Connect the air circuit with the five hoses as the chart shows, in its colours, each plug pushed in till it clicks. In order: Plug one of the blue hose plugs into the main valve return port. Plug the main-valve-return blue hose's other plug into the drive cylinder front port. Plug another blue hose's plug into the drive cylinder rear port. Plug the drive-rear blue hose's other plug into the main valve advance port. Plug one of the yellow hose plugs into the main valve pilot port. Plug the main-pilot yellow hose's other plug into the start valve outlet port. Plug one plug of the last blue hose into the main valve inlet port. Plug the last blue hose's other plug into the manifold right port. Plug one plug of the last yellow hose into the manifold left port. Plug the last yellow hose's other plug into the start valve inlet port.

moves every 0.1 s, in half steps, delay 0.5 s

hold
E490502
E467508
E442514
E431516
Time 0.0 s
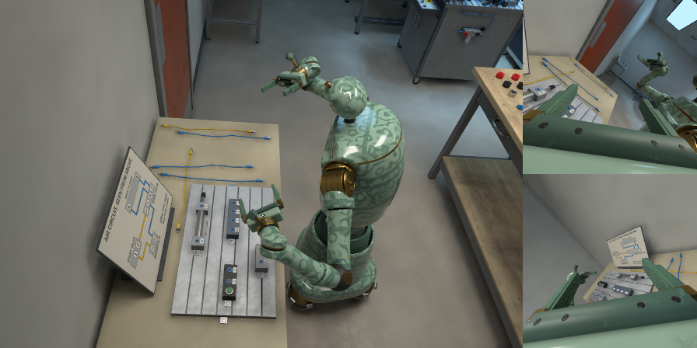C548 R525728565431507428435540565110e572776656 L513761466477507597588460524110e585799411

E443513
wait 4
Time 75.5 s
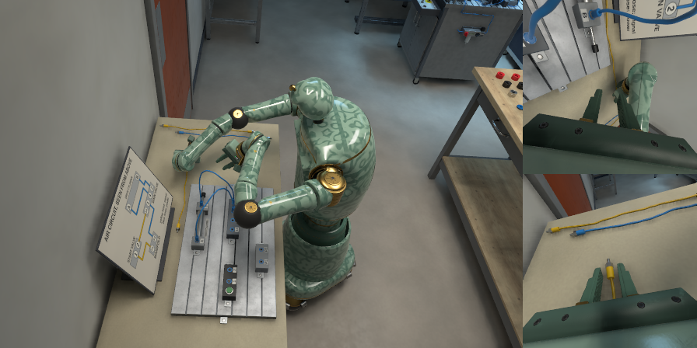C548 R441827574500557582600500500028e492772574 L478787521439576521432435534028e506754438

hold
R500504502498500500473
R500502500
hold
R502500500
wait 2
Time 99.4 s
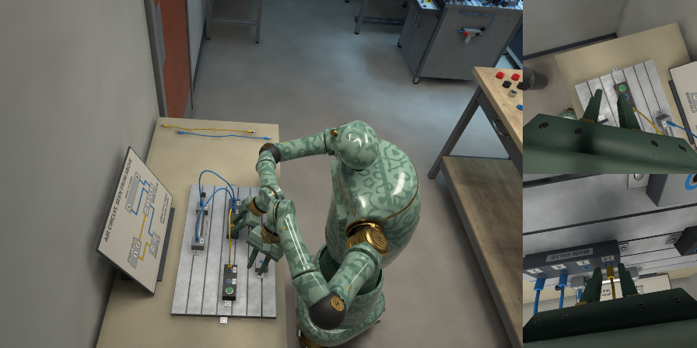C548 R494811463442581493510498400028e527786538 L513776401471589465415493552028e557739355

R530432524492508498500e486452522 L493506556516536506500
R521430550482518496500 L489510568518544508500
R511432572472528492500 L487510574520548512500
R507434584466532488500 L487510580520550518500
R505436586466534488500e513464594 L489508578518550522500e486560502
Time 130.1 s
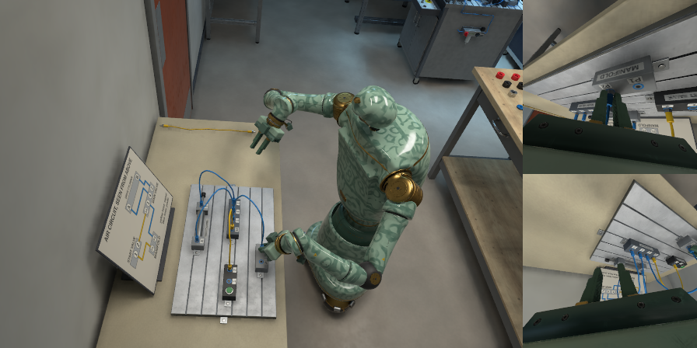C548 R511777532453582467563505423028e530772611 L521812443454581536436499423012e610800414

L503494499500502500516
hold
hold
hold
R499502496 L505490497
R499504489497504501500 L514470490
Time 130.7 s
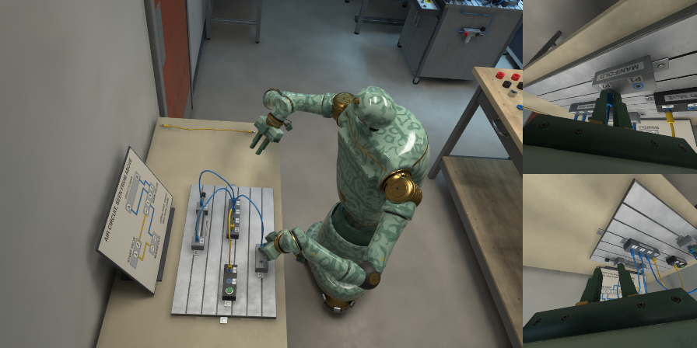C548 R511777532453582467563505423028e530772611 L521812443456582536436499423012e609799414

R499508479493508502500 L523448488494506504500
R498510468489510501500 L528434490485516514500
R496514461487514500500 L529438501474530523500
R495518452485518501500 L525452514461540529500e506498496
R493520445481520500500 L518464523453546533500
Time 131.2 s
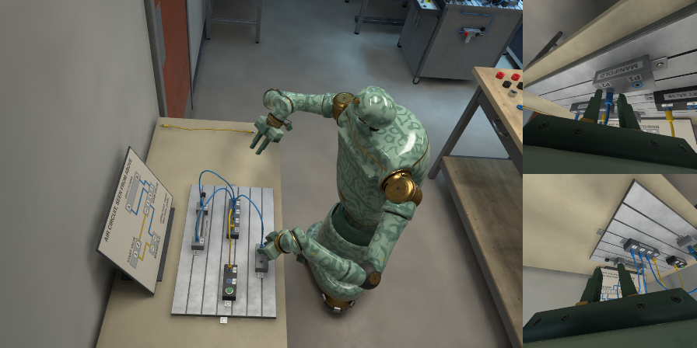C548 R511777531453582467563505422028e530772610 L522809443456582536436499424028e610797412

R492522441479520500500e502540448 L517468526452546533500
R494522441479520501500e507544447 L517468526450546530500
R495520439479520501500 L517468526446546529500
R495520439479518501500 L517468526445544526500
R492522441479518500500 L517468526446542524500
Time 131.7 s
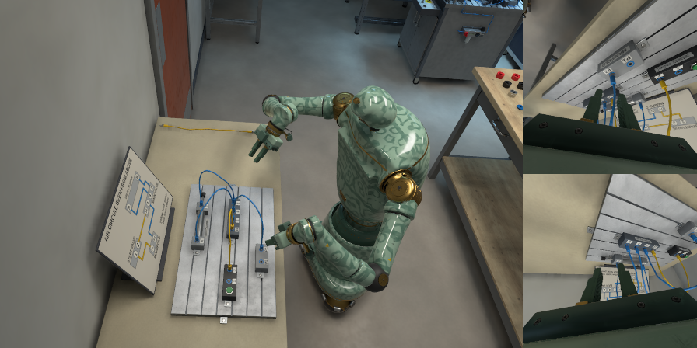C548 R509781521448578464552495415028e529778600 L529795443448581528422469445028e612794409

R493522443479518500500 L519468527444542522500
R495520446479516500500 L519468527443542521500e482494505
R496516454481514500500 L517470526443538519500e479494506
R495512463485512501500 L513472523448534517500e482488505
R497510472489508501500 L513476517458526512500e487486502
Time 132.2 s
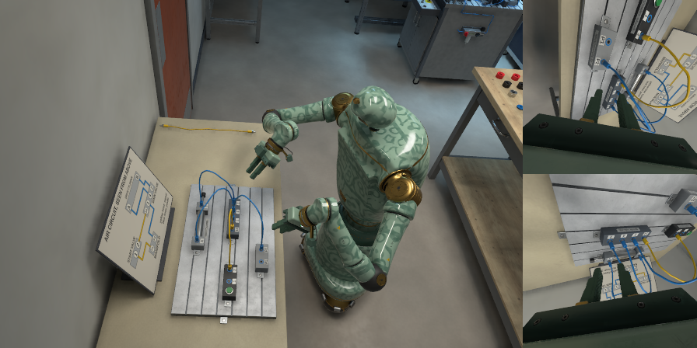C548 R507787505442571460536478409028e531787587 L533786450436576513424435504028e611793409

R500506481491504501500 L509484511472516508500
R499502489494502500500 L504492508486508504500
hold
hold
hold
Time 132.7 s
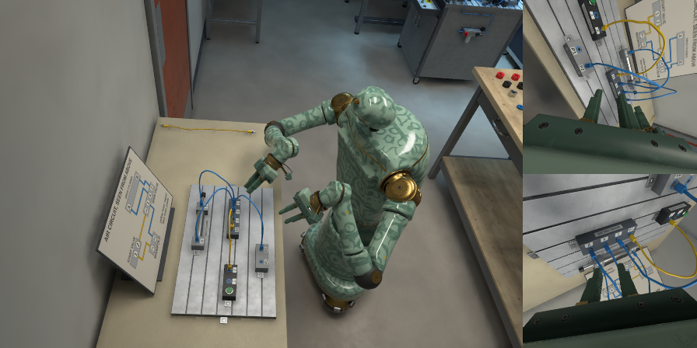C548 R505792492437565458523463410028e534793578 L538779457425566501448441561028e606790410

hold
hold
L503500499
hold
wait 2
B500499500
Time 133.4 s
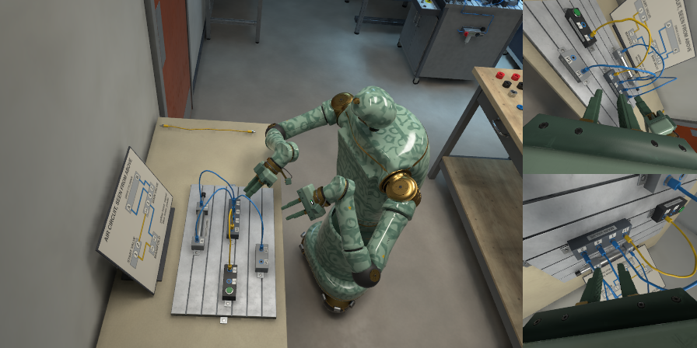C548 R505793490437564456522460411028e534794577 L538777458424564498453445569028e606789410

B501493500
B502486500
B503478499
L499500504 B504471499
B505464499
B506457498
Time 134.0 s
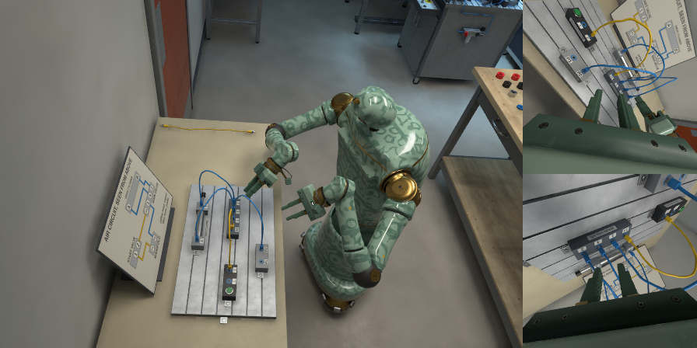C548 R505793490437564456522460411028e534794578 L538777458424564499452445569028e605789411

B507451498
B507446498
B508441498
B509437498
B509433498
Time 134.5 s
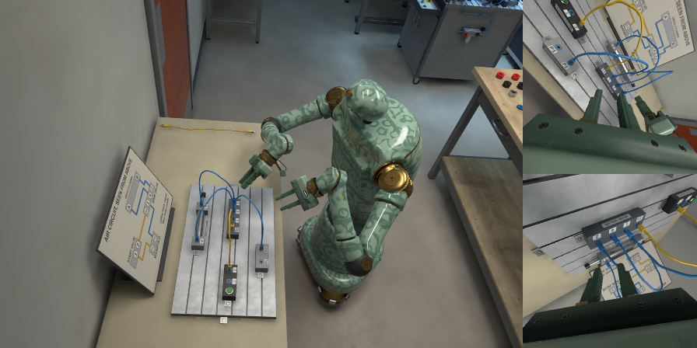C548 R498793504436564457521460411028e527794594 L531777472424564499453445569028e597790427

B509431498
B510429498
B510428498
B510429498
B510430498
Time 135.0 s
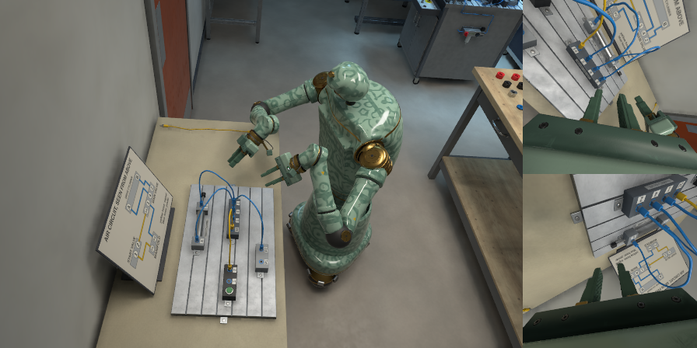C548 R484793534436564457521460411028e513794625 L517777501424564499453445569028e582790457

B509431498
B509434497
B509438497
B508442498
B507446499
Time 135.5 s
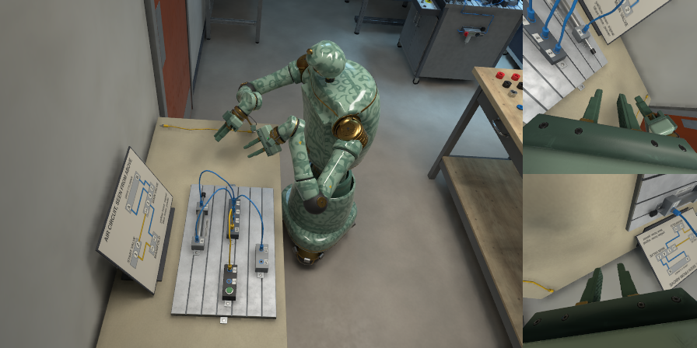C548 R467793570436564457520460410028e497794660 L500777537424564500454445570028e565790492

B507452499
L502498499 B506458498
B505465499
B504472499
B503479499
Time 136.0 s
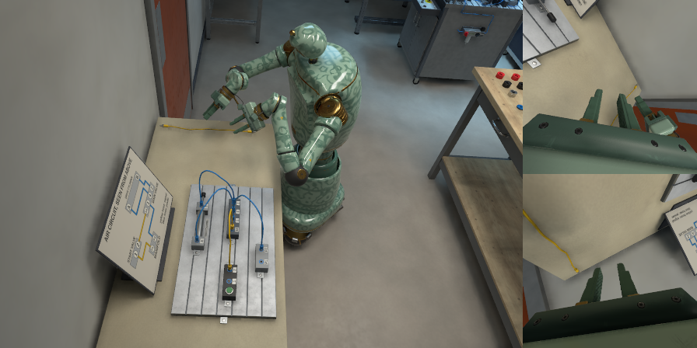C548 R452793603435564458519460410028e483794692 L485777569424565501454445570028e550790523

B502486500
hold
hold
hold
hold
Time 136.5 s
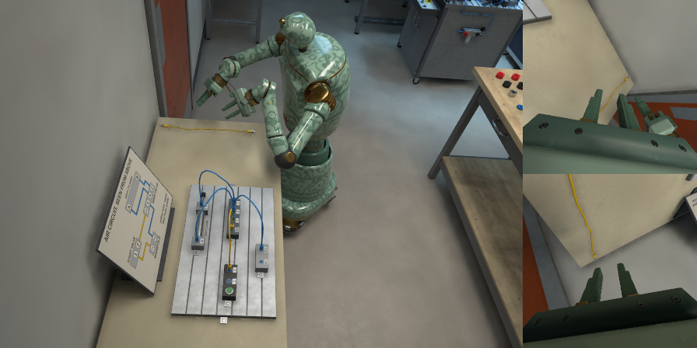C548 R444793621435564458519460410028e476794708 L476777588424565501455445570028e542789539

hold
hold
hold
R518504497503502488500 L493500496496502499500
R540512493510506474500 L482500489493504496500
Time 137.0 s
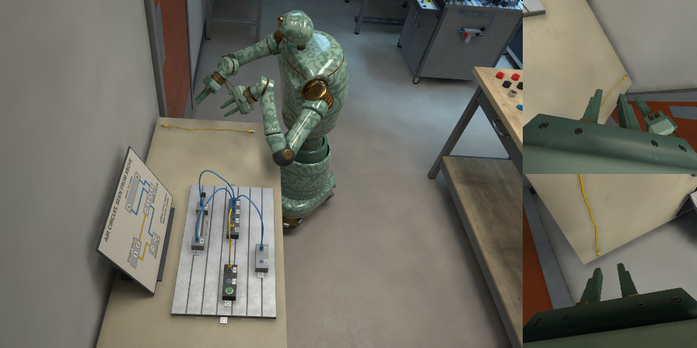C548 R443793623435564458519460410028e475794710 L476777590424564501455445570028e541789541

R565522486515510456500 L471502479490508493500
R585528479521512442500e495452440 L460502474488512492500
R596532478527510435500e480416453 L451502469484514491500
R599532481530508432500e480402463 L446504465480514490500
R596534484530500427500 L442504462481516488500
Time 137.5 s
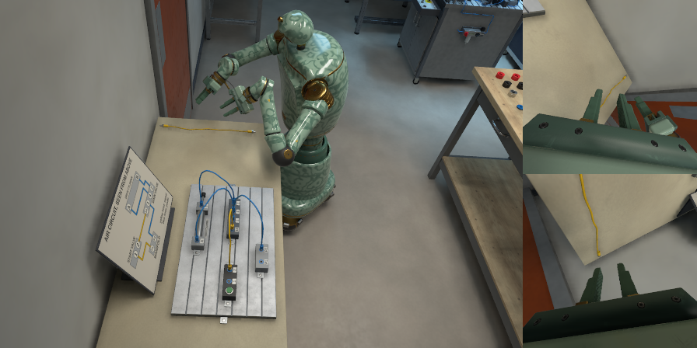C548 R446794623439568460515461409028e476793706 L474777589424565500455447572028e541789541

R594530484526492426500 L441502460481516488500
R590530483519484426500 L440502462480516490500e466494525
R586528483515480427500 L444502463482516491500e465494527
R577526485509478432500 L453502470484514491500e470492523
R566520488505480439500 L462500474488512492500
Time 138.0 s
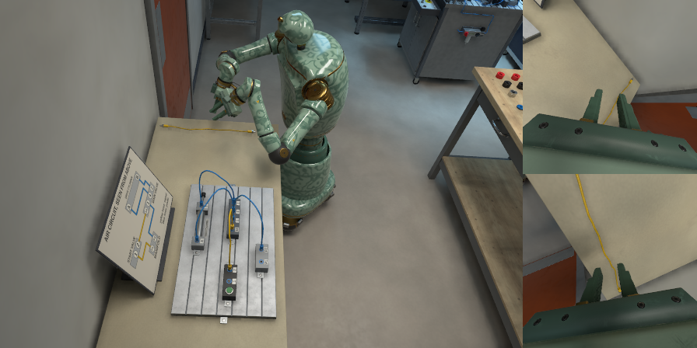C548 R469802617483597483491481402028e473776693 L462779581431572499460462583028e535789545

R548514491503486455500 L474498482491508495500
R531508494502492473500 L484498489492504498500
R515502498500498487500 L493498496
R504500501
R499500502500500500500
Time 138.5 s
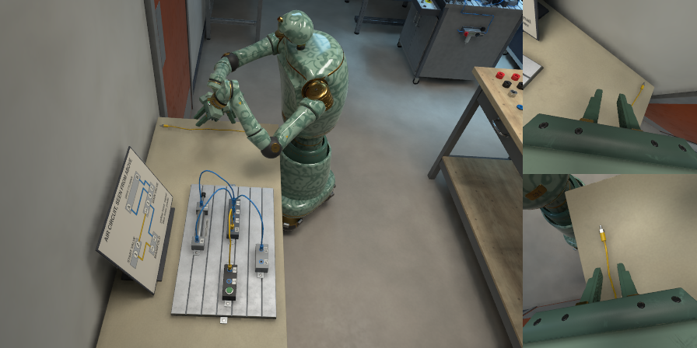C548 R491810613547588502503500400028e479778681 L447780572438579497470480593028e527786551

hold
hold
R502498501 L502498501500502500500
hold
R508506502500502494500
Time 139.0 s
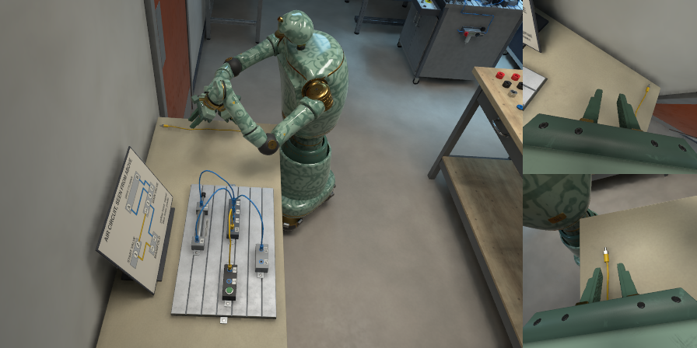C548 R497812612562578505508500400028e481780679 L443780570440580496472484595028e525785552

R522518504501506484500
R537532509502510473500e510554515
R549544512502512465500e519572522
R547546512501510467500
R535540510500506479500
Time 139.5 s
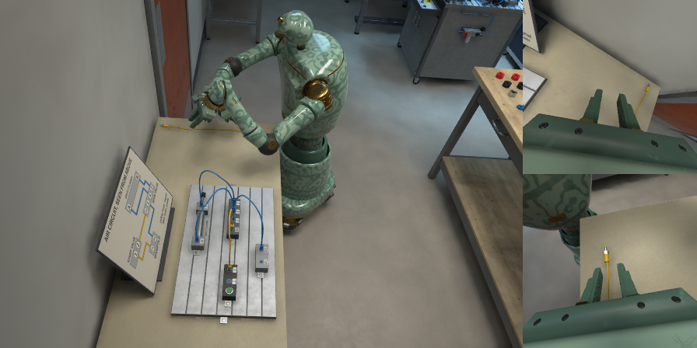C548 R497812612563577505508500400028e481780679 L444779569440580496473484595028e525785552

R521532506501502490500
R513526506
R507516504
R503508503
hold
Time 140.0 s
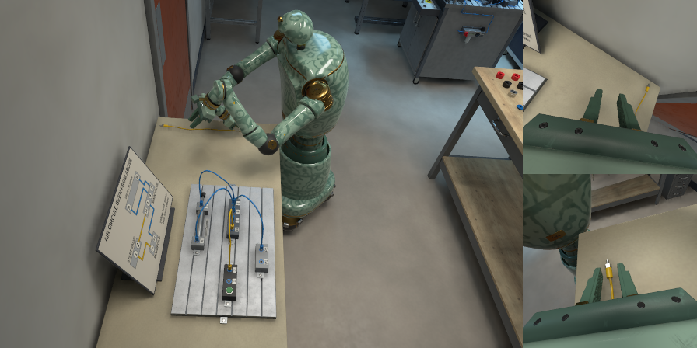C548 R507823615581559500500500400028e485796684 L444779569440580496473484595028e525785552

hold
R502504501502500501472
R502500501
hold
hold
hold
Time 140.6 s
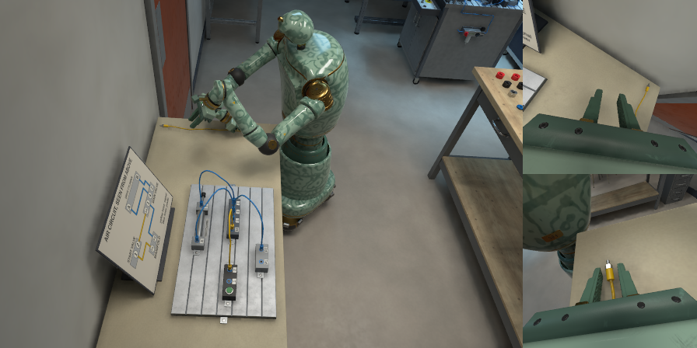C548 R509826615582557499499499400028e486798685 L444779569440580496473484595028e525785552

R500500500
hold
R500500500499500502500
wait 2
R500480500501500511500 L489510516498498499500
R499464502499500525500 L475524536494498498500
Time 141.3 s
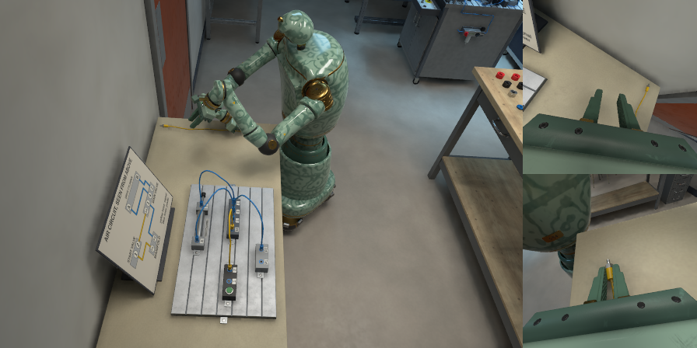C548 R509826615582557500499500400012e486798685 L444779569440580496473484595028e525785552

R492466512496496543500e476476518 L458536559491498495500
R484476520492494556500e474476524 L447548574487498494500
R477490529492492564500e476476526 L441554583487500496500
R474500532491488566500e478476527 L437558586488506499500
R472504533492486569500e479476521 L436562583491516502500
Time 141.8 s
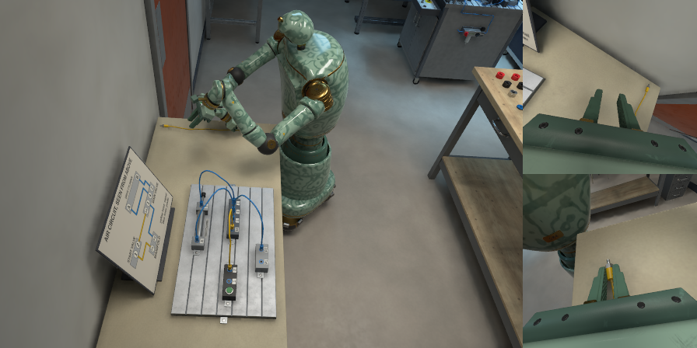C548 R509822615577564499499500400012e484795686 L441782573441580495472486595028e523786555

R470502533494488569500e476462518 L434564583493526504500
R473498530497488562500e475448514 L436564577494530507500
R476496524499490554500 L441560572496532507500
R485498516500492537500 L455546556498526508500
R491498510500496523500e492474500 L470530537500518506500
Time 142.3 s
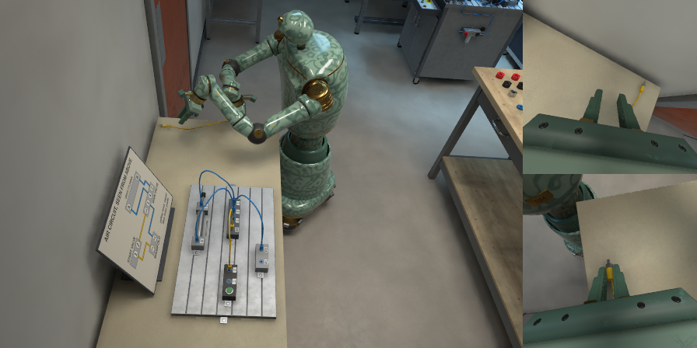C548 R503820623528596497510494401012e478789693 L424797594443582489476497597028e512788573

R496498505 L486512519
L496502505
R502498501500498500500 L500498500499502502500
hold
R502500501500500500500
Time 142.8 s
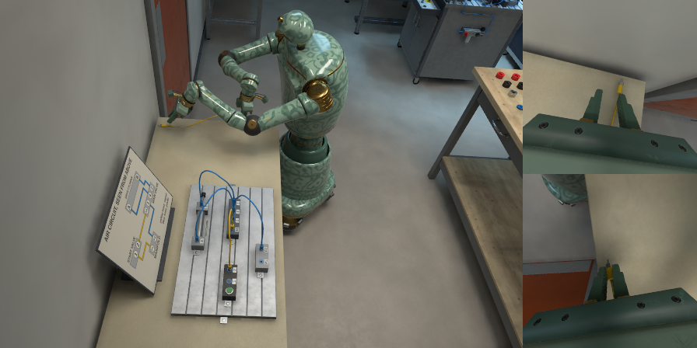C548 R497820628486599495519498402012e473779695 L410811610439579500499500600028e508788584

hold
hold
hold
L492512506499498510500
L480528511500496523500
L472544517501494534500
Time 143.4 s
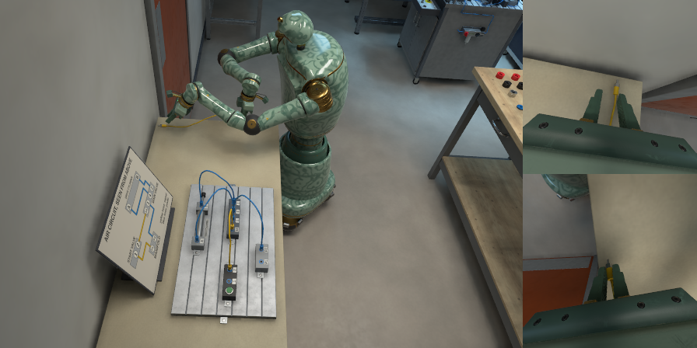C548 R497820628485599495519498402012e473778695 L410812611438578501501500600028e508788584

L469550520500494537500
L476546518500498529500
L483536514501500519500
L491528508
L496520507
L499512504
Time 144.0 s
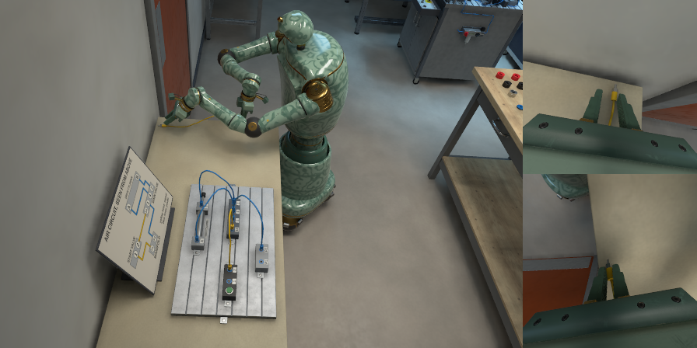C548 R497820628485599495520498402012e473778695 L405819613425566498497500600028e511795585

hold
hold
hold
L500506500499500498473
L500504500
